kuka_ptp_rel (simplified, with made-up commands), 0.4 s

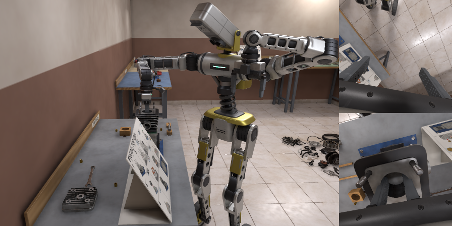R joints 85 58 -90 111 -94 86 -81, 412 -244 991, 0 1 -100, 71 70 0, 31. L joints 144 65 -119 121 -61 98 -128, 331 269 1182, 0 0 -100, 0 100 0, 110. Torso joints 480. Base. Camera 1298 727 1431, -70 -64 -32, -68 74 0

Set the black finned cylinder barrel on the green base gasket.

R: PTP_REL {A1 -1.00, A2 -0.06, A3 -0.44, A4 -0.22, A5 -0.95, A6 -1.02, A7 -0.09}
R: GRIP(36.7)
